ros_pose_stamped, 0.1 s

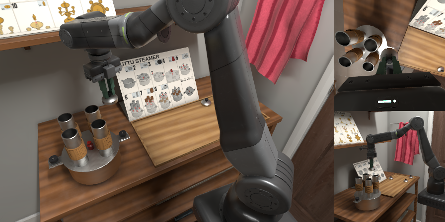R 514 306 298, 0 0 -100, 47 -88 0, 16. Base. Camera -124 322 703, 73 -27 -63, -35 -94 -1
pose: {position: {x: 0.5138, y: 0.3064, z: 0.2979}, orientation: {x: 0.970, y: 0.244, z: -0.001, w: 0.001}}
gripper: {position: 0.0164}
base: {forward: 0.0000, left: 0.0000, turn_left: 0.000}

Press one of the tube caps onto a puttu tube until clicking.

pose: {position: {x: 0.5093, y: 0.3598, z: 0.3042}, orientation: {x: 0.971, y: 0.238, z: -0.001, w: -0.002}}
gripper: {position: 0.0063}
base: {forward: 0.0001, left: -0.0001, turn_left: 0.000}
